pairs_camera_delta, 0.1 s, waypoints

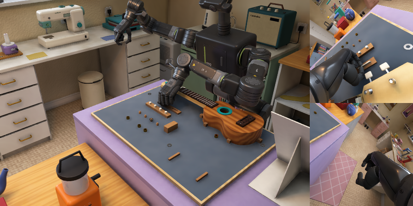R -172 -321 1541, 1 86 51, -76 33 -55, 10, tips 18 29 107, 18 65 107, 6 44 74, -10 40 66, -22 39 59. L 54 14 1289, 1 86 51, 76 -33 55, 0, tips 18 -38 105, 19 -53 108, 6 -43 70, -10 -40 62, -21 -39 56. Base. Camera 686, -1 -86 -51

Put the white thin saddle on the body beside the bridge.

R: position x=+0 y=+0 z=+0 grip=+1 thumb thumb_x=+0 thumb_y=+0 thumb_z=+0 index index_x=+0 index_y=+0 index_z=+0 middle middle_x=+0 middle_y=+0 middle_z=+0 ring ring_x=+0 ring_y=+0 ring_z=+0 little little_x=+0 little_y=+0 little_z=-1 | L: position x=+0 y=+0 z=-1 rotation rx=+0.0 ry=+0.1 rz=-0.1 thumb thumb_x=+1 thumb_y=-7 thumb_z=-3 index index_x=+1 index_y=+7 index_z=-3 middle middle_x=+0 middle_y=+0 middle_z=-1 ring ring_x=+0 ring_y=+0 ring_z=-1 little little_x=+1 little_y=+0 little_z=-1 | base forward=+0 left=+0 turn_left=+0.0
